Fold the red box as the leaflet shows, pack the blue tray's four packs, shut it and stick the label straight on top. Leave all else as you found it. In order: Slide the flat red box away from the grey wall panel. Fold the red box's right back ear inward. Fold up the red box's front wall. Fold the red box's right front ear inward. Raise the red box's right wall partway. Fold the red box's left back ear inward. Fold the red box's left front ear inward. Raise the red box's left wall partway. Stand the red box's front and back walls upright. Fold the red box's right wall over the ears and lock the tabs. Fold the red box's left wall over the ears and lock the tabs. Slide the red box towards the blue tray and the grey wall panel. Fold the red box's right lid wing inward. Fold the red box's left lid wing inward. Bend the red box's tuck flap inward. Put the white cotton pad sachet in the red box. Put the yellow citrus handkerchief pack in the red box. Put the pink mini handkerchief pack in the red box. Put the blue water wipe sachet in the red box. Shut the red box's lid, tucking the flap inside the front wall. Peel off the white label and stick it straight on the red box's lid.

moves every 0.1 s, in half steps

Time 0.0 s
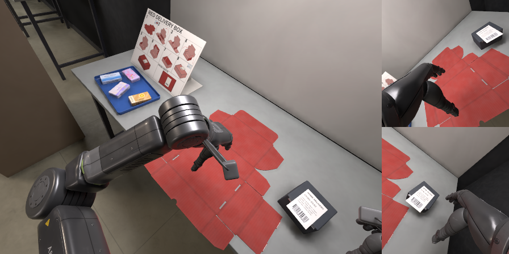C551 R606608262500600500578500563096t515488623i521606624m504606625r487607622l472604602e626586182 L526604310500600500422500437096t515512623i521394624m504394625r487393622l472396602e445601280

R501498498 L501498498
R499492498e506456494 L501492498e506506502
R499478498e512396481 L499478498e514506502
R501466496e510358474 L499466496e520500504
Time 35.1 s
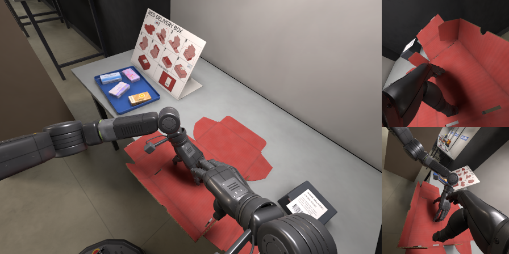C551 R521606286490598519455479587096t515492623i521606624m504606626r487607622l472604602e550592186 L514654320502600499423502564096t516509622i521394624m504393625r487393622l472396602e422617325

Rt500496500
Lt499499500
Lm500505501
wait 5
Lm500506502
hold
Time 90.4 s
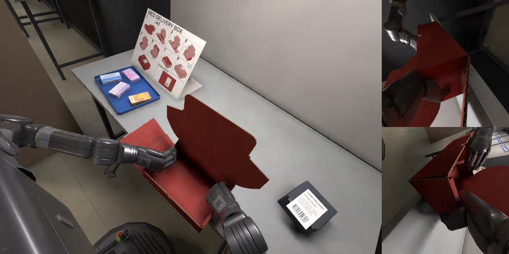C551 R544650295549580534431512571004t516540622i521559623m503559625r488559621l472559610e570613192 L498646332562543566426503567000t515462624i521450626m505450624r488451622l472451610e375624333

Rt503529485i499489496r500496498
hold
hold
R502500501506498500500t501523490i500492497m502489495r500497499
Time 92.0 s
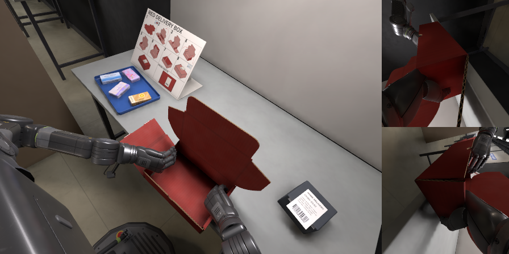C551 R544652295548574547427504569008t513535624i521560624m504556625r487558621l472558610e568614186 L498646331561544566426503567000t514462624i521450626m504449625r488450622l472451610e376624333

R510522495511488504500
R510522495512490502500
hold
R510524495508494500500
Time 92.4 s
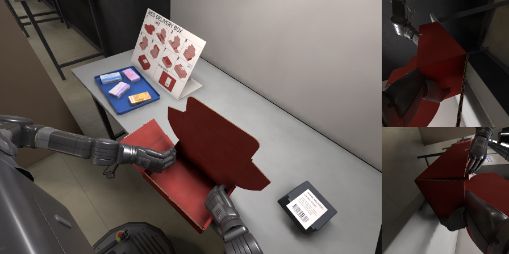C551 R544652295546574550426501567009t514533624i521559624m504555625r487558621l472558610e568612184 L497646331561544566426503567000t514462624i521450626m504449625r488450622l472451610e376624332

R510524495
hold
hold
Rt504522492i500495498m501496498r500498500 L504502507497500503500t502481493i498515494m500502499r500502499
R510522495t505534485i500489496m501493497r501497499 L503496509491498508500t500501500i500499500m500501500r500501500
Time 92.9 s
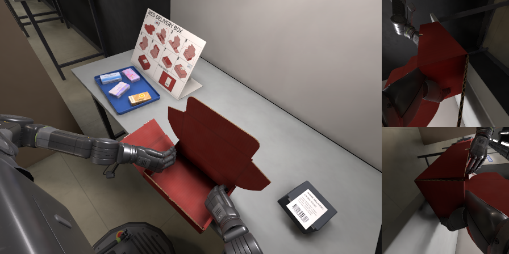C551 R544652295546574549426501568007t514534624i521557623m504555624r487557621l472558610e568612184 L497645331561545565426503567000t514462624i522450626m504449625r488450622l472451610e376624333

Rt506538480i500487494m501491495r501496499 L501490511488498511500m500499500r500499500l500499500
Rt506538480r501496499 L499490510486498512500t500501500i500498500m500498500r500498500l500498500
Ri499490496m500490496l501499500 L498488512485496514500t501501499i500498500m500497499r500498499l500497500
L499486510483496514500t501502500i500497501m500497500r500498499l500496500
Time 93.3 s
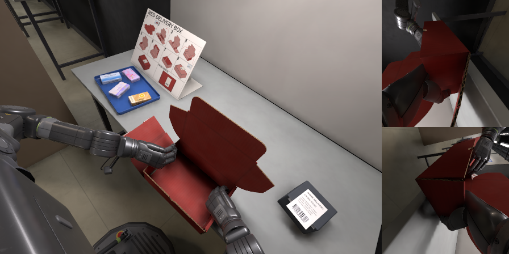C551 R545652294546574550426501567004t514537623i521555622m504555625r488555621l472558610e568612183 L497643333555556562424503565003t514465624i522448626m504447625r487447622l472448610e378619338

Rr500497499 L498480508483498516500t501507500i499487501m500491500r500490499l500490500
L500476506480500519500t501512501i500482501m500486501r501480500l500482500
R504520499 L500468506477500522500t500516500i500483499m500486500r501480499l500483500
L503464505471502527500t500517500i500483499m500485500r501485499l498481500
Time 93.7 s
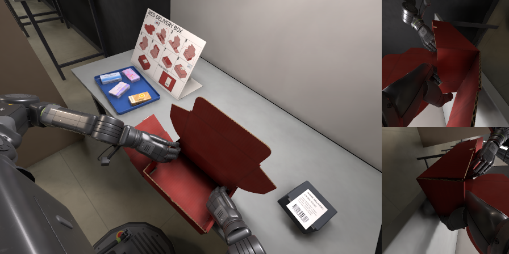C551 R544652294544574552424499566003t514537623i520556623m504555625r488555621l473557610e569611183 L496639333547571553424502564033t515479624i521430626m504432625r488427622l472430610e382613345

L503460505468502528500t500515500i500486499m500484500r500488499l500486500
L502460507468502530500t500508500m500487500l501490499
L500462506468502528500l501493499
L497464510471502527500
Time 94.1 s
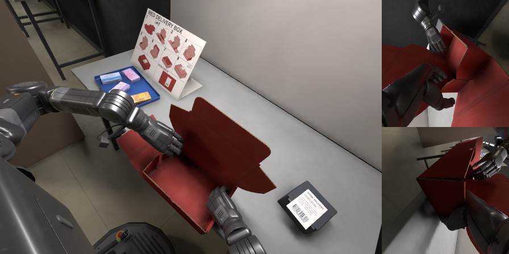C551 R544652295544573552424499565003t514537623i520556623m504555625r488555621l473557610e569610183 L495632334532588536424500565057t515489624i521418626m504417625r488417621l472416609e390607353

R504518499 L478466523477502520500l500497500
L458466542486502512500
L435466562494500506500
L419466574
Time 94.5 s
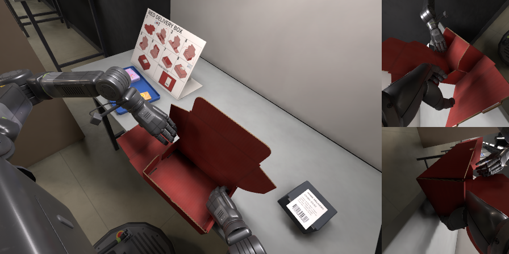C551 R544652295544573552424499565003t514537623i520556623m504555625r488555621l473557610e569610183 L486625342525593529425500566057t515489624i521418626m504417625r488417621l472414609e385599354

L413468580
L413472580
L415488579
L416506575
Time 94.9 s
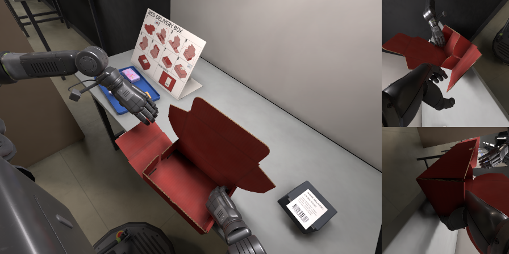C551 R544652295544573552424499565003t514537623i520556623m504555625r488555621l473557610e569610183 L468621358525592529425500566057t515489624i521418626m504417625r488417621l472414609e367583347

R507516498 L428528564
L447544549
L473560527
R504516499 L493568508
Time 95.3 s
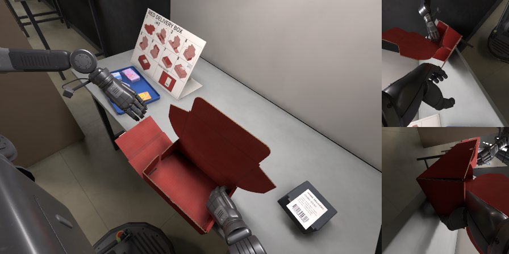C551 R544652295544573552424499565003t514537623i520556623m504555625r488555621l473557610e569610182 L459631366525592529425500566057t515489624i521418626m504417625r488417621l472414609e361573342

L507554496
L518530489500500500500
R507514498 L533506474
L550488459
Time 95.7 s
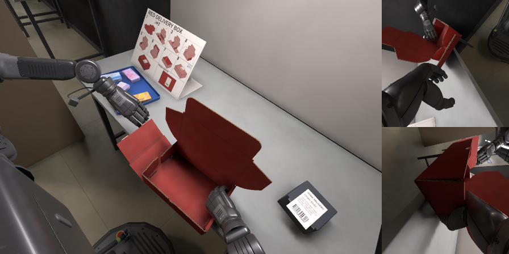C551 R544652295545574550425501566004t514536623i520555622m504555625r488556621l473557610e569611183 L462636363526592528425501566056t515489624i521418626m504419625r488417621l472414609e362577343

L566468447m500497500
L575454439
L578448436e557558534
L578446438e567554539
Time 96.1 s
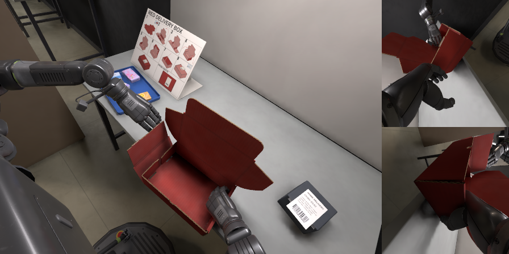C551 R545652294545573551425500566004t514537623i520555623m504556625r488556621l473557610e569611183 L475627352525593528425500566057t515489624i521418626m504417625r488417621l472414609e369587348

L575452439e576548540
R502512501 L573466441m500499501
L573484441
L569500444
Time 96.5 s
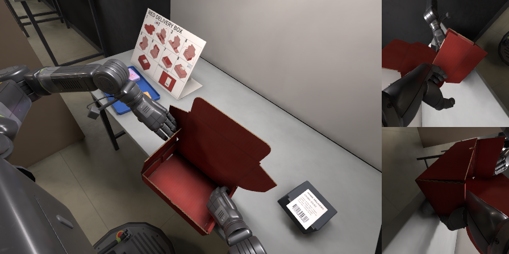C551 R545652294544573552424499565004t514537623i520555623m504555625r488555621l473557610e569610182 L489622340525593529425500566057t515489624i521418626m504416626r488417621l473415609e385596355

L562520448
L553534456m500499500
L542550465
R502510501 L533558473501502498500i500491500m500498499
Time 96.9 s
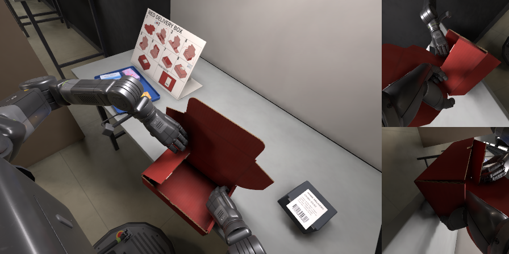C551 R544652295544573552424500565004t514536623i520555623m504555625r488556621l473557610e569610182 L498629332525593529425500566054t515489624i521424625m504416626r488417621l472415609e398604356

L521552486502502494500i500489500m500500499
L511540497505504489500i500490500
L502538507511506478500m500501500
L499544510515508471500
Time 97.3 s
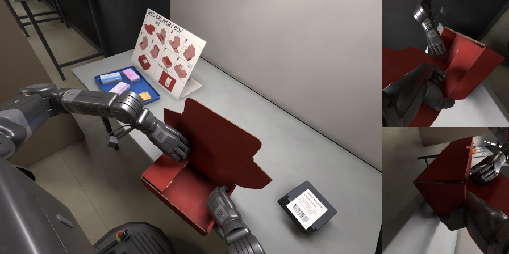C551 R544652295545573551425500566004t513537623i520555623m504556625r488556621l473557610e569611183 L500637331535588532427505568060t515489624i521413625m504417625r488417621l473414609e396609354

L496548511517508465500
L496548511517510463500i500501501
L495544509514512467500i500503501
Rm501489494r500495498l500498499 L494538506512512474500
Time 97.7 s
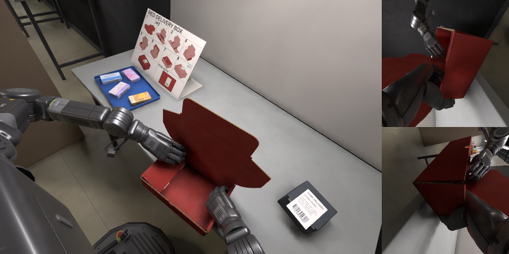C551 R544652295545573551425501566004t513536623i520555623m504556625r488557621l473557610e569611183 L500644333557574536434515574059t515489624i520413626m504417625r488417621l473415609e383610348

R505508497 L496534507507508483500i501504500
L498534506503504490500i501504500
L498534506i501505500
L499530504500502500500
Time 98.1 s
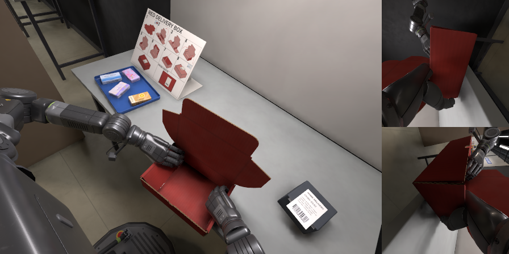C551 R544652295545573551425501566004t513537623i520555623m505556625r487557621l473557609e569611183 L500649333563569535438518576058t515489624i521416626m504417625r488417621l473415609e380609346

L499522502i501504500
hold
L500518506i501503500
hold
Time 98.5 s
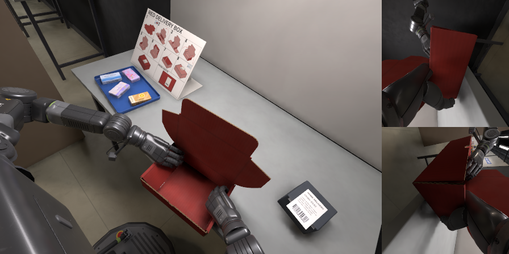C551 R544652295546573551425501566004t513537623i520555623m505556625r487557621l473557609e569611183 L500650333562571534438519576057t515489624i521417626m504417625r488417621l473415609e380609347

L500518506504500499500
hold
hold
L499516502505496504500t500495500i500501500m500505500r500505500l500505500
L499512498507490511500i500500499
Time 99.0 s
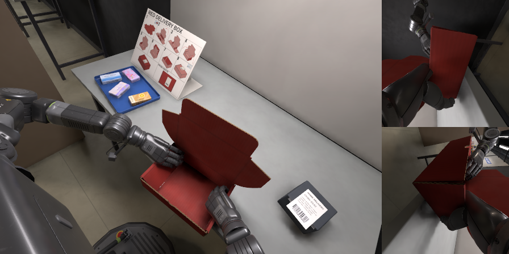C551 R544652295546573551425501566004t513537623i520555623m505556625r487557621l473557609e569611183 L499650333561572535437517575054t515487624i521417625m504420625r488420621l473417609e381609347

L500508492509482517500t500495500i500499500m500505500r500505500l500505500
L501504490510476522500t500496500m500505500r500505500l500505500
L501494490509472524500t500496500m500505500l500505500
L499488489509470526500t500496500i501500500m500499500r500504500l500505500
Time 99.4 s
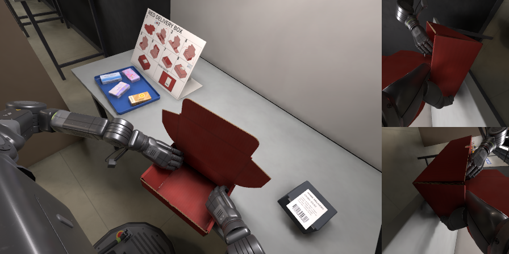C551 R544652295545573551424500566004t513537623i520555623m505556625r487557621l473557609e569611183 L499650331543577546424504565047t515482624i521416625m504424625r488425621l473424609e385618343

L500488487509470526500t500496500m500499500r500504500l500505500
L499490489508474523500t500496500r499504500l500505500
L498492493505482516500t500496500r499504500l500505500
L497496495503490511500t501487498i500508500m500505499r500496500l500495500
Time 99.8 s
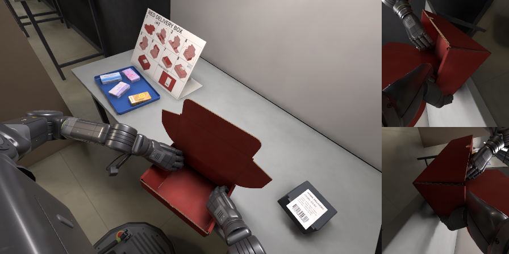C551 R544652294544573552424500565004t513537623i520555623m505556625r487557621l473557609e569610182 L497649330526580554416491553046t515479624i521415625m504422625r487430621l473430609e395626342

Rt508536481m500489495r501494497 L499498498t503473492i499516499m500509498
L500500500t504464486i499523497m500513497
L500500500t504470487m500511497
L501500498t505468486i500517496m500512497r500503500l500503500
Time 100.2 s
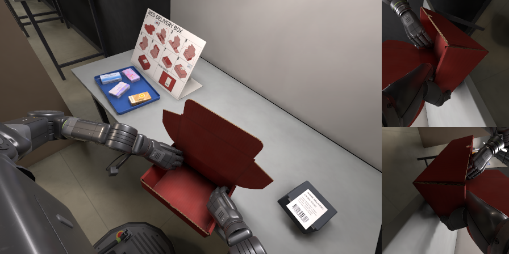C551 R545652294544573552424499565004t514537623i520555623m504556625r488557621l473557609e569610182 L496649330523580555415489552023t515467622i521427625m504430624r488425621l473423609e396626342

L499500498500500500500m501512498r500507500l500507500
Lt505469486i500517495m501512497
L501498498t505468486m501512497r500506500l500505500
L501500498i499515496
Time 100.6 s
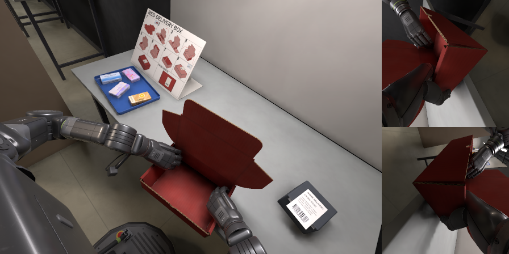C551 R545652294544573552424499565004t514537623i520555623m504556625r488557621l473557609e569610182 L496649331523580556415489551016t515464622i521432624m504434624r488432621l473430609e395626342

L501500498t504469485
L501500498t504471486
L501498496t505470485i500513496m500512496r500503500l499504500
L501498496
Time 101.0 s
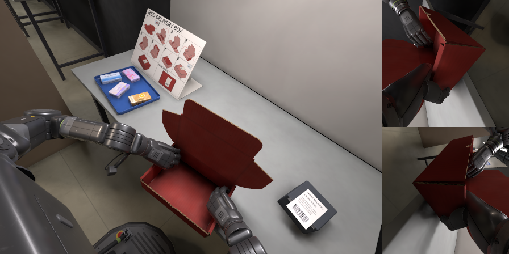C551 R545652294544573552424500565004t514537623i520555623m504556625r488557621l473557609e569610182 L495649332523580556415488551006t515459621i521438623m504439623r488435621l473432609e394625342

L501498496t505472486r500504500l500505500
L501498496t505472485i499509497m500510496r500503500l500504500
L501498498i499510497m500511496r500503500
Lt505472486
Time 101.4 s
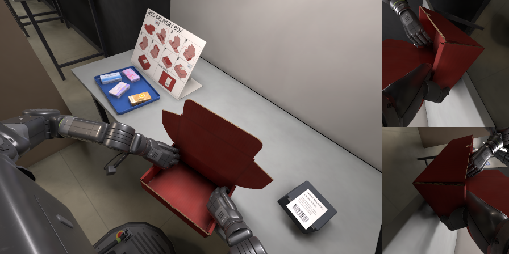C551 R545652294544573552424499565004t514537623i520555622m504556625r488557621l473557609e569610182 L494649331523580556415488551004t515458621i520439623m504439624r488438621l473437609e393625342

Li500511496m501512495r500505498
Lt505472485i500512496m501513495l500501500
L502500501t505471485
R501508502
hold
Rt507537480r501495498l501499500 L502498501501500496500t504477489i500508497m500509497r501503499
L500500500503504490500t503483493i500505499m500507498r500502499
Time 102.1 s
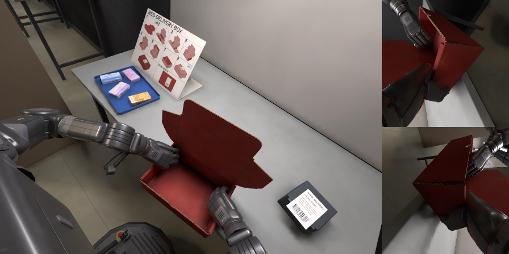C551 R545652294544573552424500565004t514536623i520555622m504556625r488557621l473557609e569610182 L494649331523580556415489552004t515458622i521439624m504439625r488439621l473438609e393624342

L498502499507506485500t502487495i500503499m500506498
L496506499508510481500t502490496i500501499m501509496r500501500
L498508499510508482500t502492497i500501500m501508497
L500510500508504488500t502493498i500500501
